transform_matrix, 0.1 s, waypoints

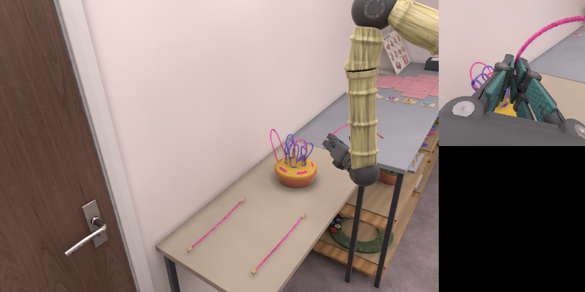R 664 -246 231, 73 -68 -2, -59 -61 -53, 7. Base. Camera 282 865 847, 56 -68 -48, -79 -61 -8
matrix: -0.348 -0.586 0.732 0.664 -0.404 -0.611 -0.681 -0.246 0.846 -0.532 -0.024 0.231; gripper: 0.007
base: 0.000 0.000 0.000

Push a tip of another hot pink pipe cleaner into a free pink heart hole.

matrix: -0.342 -0.588 0.733 0.674 -0.406 -0.611 -0.680 -0.276 0.847 -0.530 -0.030 0.161; gripper: 0.000
